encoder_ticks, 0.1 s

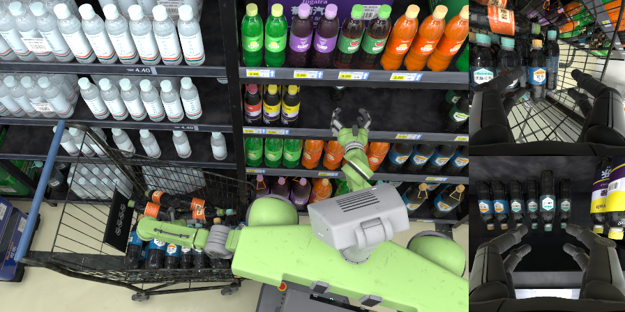R joints -36 -30 82 81 -8 -73 -49, 576 38 1244, 95 19 -25, -19 98 -1, 60, tips 19 -38 146, 18 38 146, -18 37 146, -18 -37 146. L joints 90 8 36 36 85 -149 87, 176 523 802, 37 -54 -76, 27 -72 64, 76, tips 19 46 146, 18 -46 147, -18 -46 147, -18 46 146. Torso joints 761. Base. Camera -257 151 2432, 44 17 -88, 27 -96 -5
1637,1702,2984,2969,1960,1223,1485,60,19,-38,146,18,38,146,-18,37,146,-18,-37,146,3069,2137,2458,2454,3010,358,3042,76,19,46,146,18,-46,147,-18,-46,147,-18,46,146,761,0,0,2048

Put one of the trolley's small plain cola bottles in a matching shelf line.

1637,1702,2984,2969,1960,1223,1485,60,19,-38,146,18,38,146,-18,37,146,-18,-36,146,3070,2130,2457,2462,3002,361,3038,76,19,46,146,18,-45,147,-18,-45,147,-18,46,147,761,0,0,2048
